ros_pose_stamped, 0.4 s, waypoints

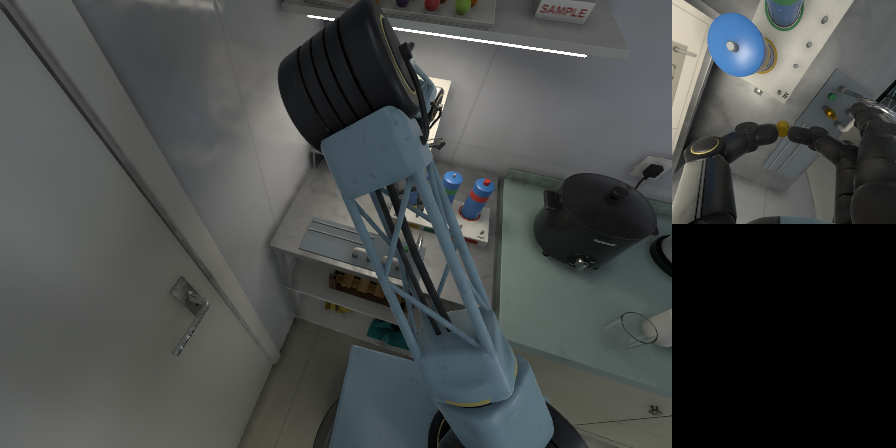R 693 196 985, -1 -1 -100, -91 -42 1, 10, tips 0 -19 158, 30 95 176, 0 14 160, -30 95 176. Base. Camera 11 223 1673, 57 15 -81, 25 -97 0
pose: {position: {x: 0.6929, y: 0.1960, z: 0.9846}, orientation: {x: 0.844, y: -0.537, z: -0.003, w: 0.006}}
gripper: {position: 0.0100}
thumb: {thumb_x: 0.0000, thumb_y: -0.0192, thumb_z: 0.1580}
index: {index_x: 0.0303, index_y: 0.0949, index_z: 0.1763}
middle: {middle_x: 0.0000, middle_y: 0.0141, middle_z: 0.1600}
ring: {ring_x: -0.0303, ring_y: 0.0951, ring_z: 0.1764}
base: {forward: 0.0000, left: 0.0000, turn_left: 0.000}

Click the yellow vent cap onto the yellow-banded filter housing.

pose: {position: {x: 0.7614, y: 0.1468, z: 1.0107}, orientation: {x: 0.861, y: -0.508, z: -0.001, w: 0.005}}
gripper: {position: 0.0000}
thumb: {thumb_x: 0.0000, thumb_y: -0.0134, thumb_z: 0.1549}
index: {index_x: 0.0303, index_y: 0.0945, index_z: 0.1765}
middle: {middle_x: 0.0000, middle_y: 0.0061, middle_z: 0.1560}
ring: {ring_x: -0.0303, ring_y: 0.0950, ring_z: 0.1765}
base: {forward: -0.0001, left: 0.0000, turn_left: 0.000}
